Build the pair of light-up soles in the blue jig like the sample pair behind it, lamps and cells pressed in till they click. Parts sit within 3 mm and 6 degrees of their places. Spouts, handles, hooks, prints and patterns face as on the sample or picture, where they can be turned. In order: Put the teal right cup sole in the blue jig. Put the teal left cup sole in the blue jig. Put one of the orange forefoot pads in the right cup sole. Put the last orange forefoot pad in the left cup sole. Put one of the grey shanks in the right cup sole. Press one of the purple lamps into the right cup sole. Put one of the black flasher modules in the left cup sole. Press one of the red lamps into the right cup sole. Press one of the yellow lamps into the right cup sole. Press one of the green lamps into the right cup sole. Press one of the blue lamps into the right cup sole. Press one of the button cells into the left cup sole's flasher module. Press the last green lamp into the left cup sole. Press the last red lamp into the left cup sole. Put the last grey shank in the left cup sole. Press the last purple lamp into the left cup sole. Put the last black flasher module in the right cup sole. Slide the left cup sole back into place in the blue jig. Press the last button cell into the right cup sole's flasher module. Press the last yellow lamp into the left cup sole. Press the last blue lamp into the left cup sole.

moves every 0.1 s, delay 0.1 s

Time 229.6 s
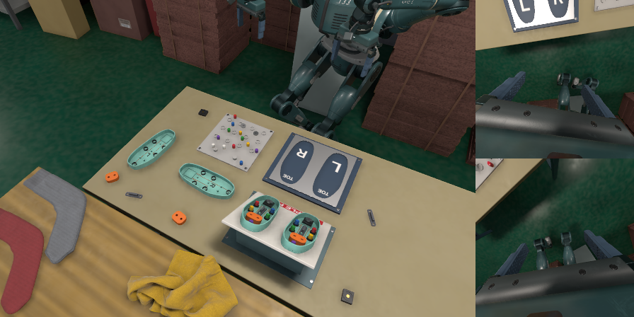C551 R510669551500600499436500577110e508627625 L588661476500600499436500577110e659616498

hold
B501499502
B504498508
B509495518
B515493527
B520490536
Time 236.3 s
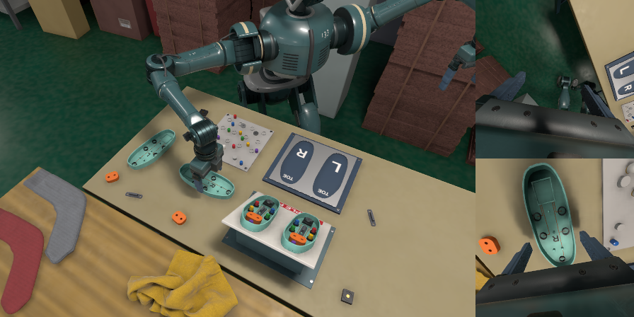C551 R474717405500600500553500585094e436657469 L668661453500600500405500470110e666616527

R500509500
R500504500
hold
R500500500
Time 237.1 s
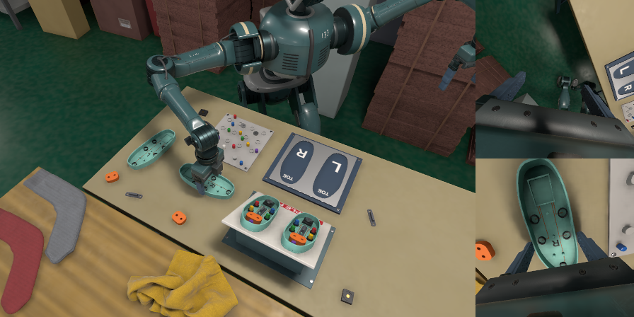C551 R474721405500600500554500584080e436658468 L668661452500600500405500470110e666616527

hold
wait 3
R500494500
R501485500499501500500
R506471502499509500500
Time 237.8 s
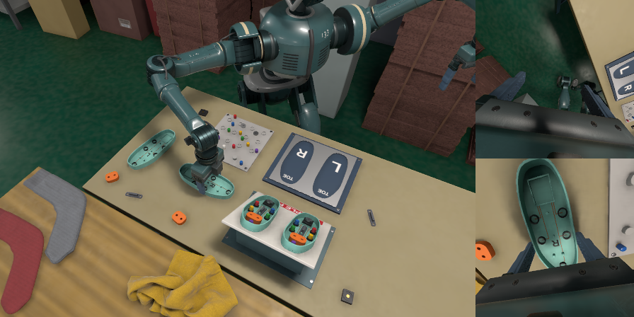C551 R474721405500600500553500585079e436658468 L668661452500600500405500470110e666616527

R513462506500518500500
R529466514500526500500e505487496
R545478521500531500500e508486492
R555490523501533500500e513485486
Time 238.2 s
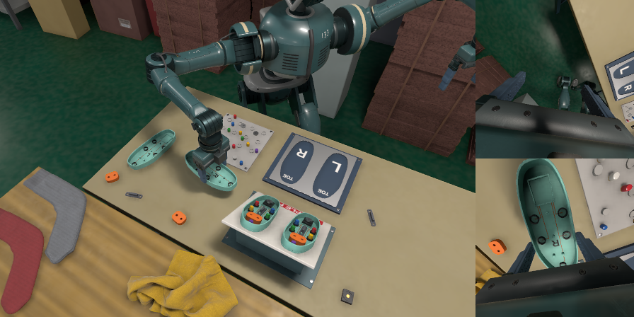C551 R480708408500600499571500570079e436655469 L668661452500600500405500470110e666616527

R558497521501533500500e519484480
R560500518500533500500e525482476
R561500515500534500500e530481474 L500500500
R562500513500534499500e538480472
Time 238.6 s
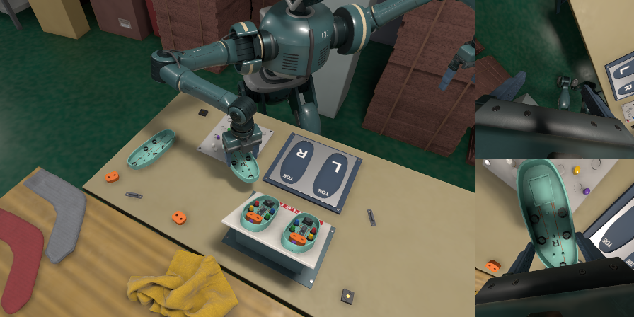C551 R504705416499600499595501531079e444648461 L668661452500600500405500470110e666616527

R562501510500534500500e543481472
R561502508500533500500e547482474
R559503508500532499500
R551506507500528499500
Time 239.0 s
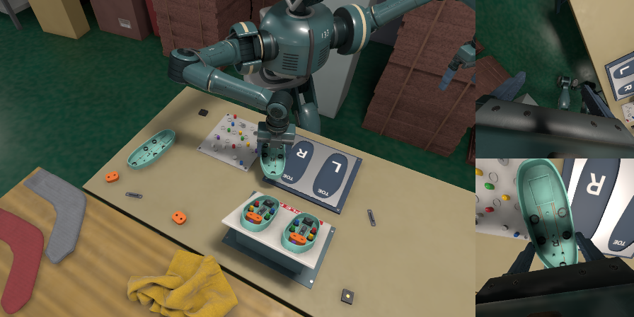C551 R529705421499600500599501484079e461640450 L668661452500600500405500470110e666616527

R540509505500523500500
R523512502500515500500
R510513501500508499500
R502509500
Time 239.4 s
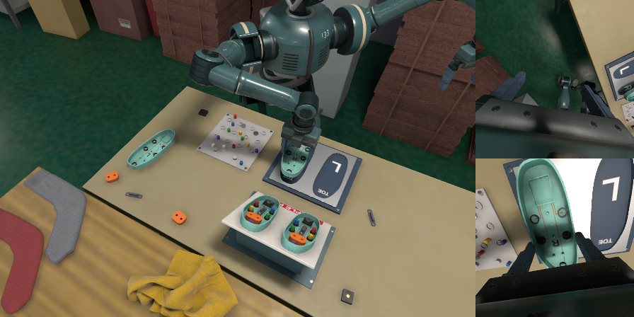C551 R546709423499600500588501453079e476637443 L668661452500600500405500470110e666616527

R500504500500501500500
hold
hold
R500500500
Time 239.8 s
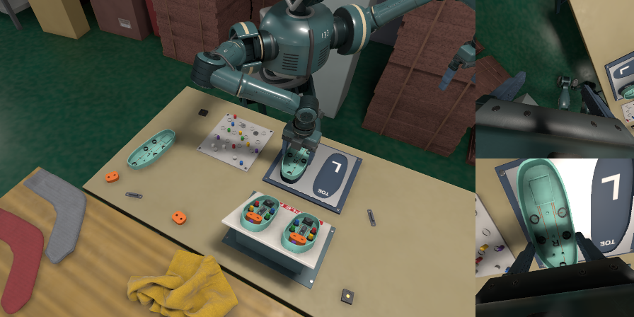C551 R547711423500600500587500450079e477638443 L668661453500600500405500470110e666616527

hold
R500501500
R500505501
R500510501500499500500
R500512501
R500512501
